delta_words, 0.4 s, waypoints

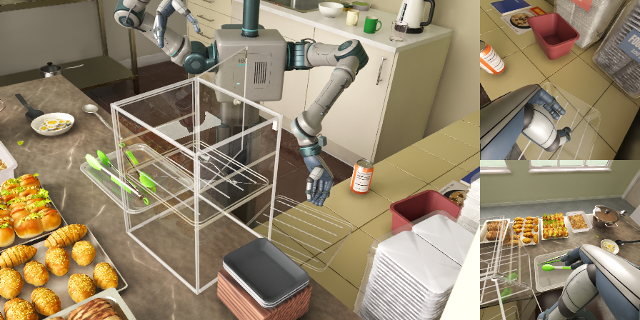R -161 398 1287, 39 82 -42, -92 36 -14, 93, tips 15 -10 122, 21 103 119, 4 105 123, -13 105 119, -28 101 98. L 258 815 1085, -30 71 -64, -82 -53 -20, 24, tips 15 -28 122, 21 -67 123, 4 -67 123, -13 -67 119, -28 -72 108. Camera 950, 2 53 85, 100 -4 0

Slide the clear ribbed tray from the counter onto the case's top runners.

R right 0 L right 46 down 34 away 74 tipaway 22 ccw 20 tipleft 5 open 1t500500500i500500500m500500500r500499500l500500500
